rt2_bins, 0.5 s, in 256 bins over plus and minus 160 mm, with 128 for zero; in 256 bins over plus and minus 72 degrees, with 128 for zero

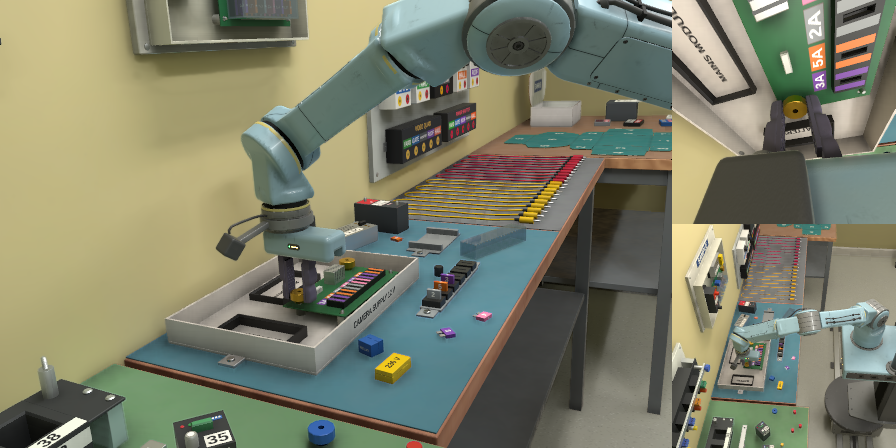R 666 198 34, 0 0 -100, -100 8 0, 22. Base. Camera 230 855 342, 47 -84 -27, -88 -47 -6

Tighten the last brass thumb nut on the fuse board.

0 123 121 128 128 128 25 189 128 128 128
